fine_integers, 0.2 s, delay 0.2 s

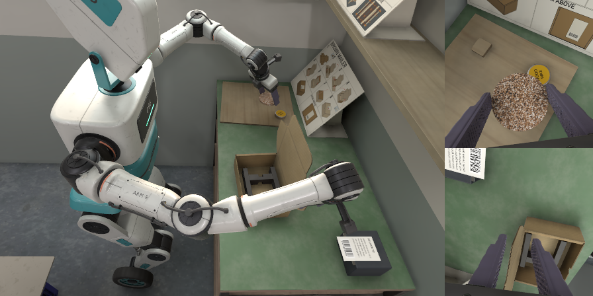R 637 -214 225, 8 36 -93, -98 -14 -15, 40. L 575 393 119, 36 31 -88, 65 -76 0, 86. Base. Camera 372 -629 897, 1 66 -75, 100 6 6
63690,-21394,22494,-21381,17974,2417,3968,57526,39277,11933,-27126,-10026,-6875,8598,0,0,0

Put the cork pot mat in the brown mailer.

63705,-21403,22493,-21377,17969,2413,3968,53239,27935,11745,-27017,-10251,-6840,7629,5,7,3
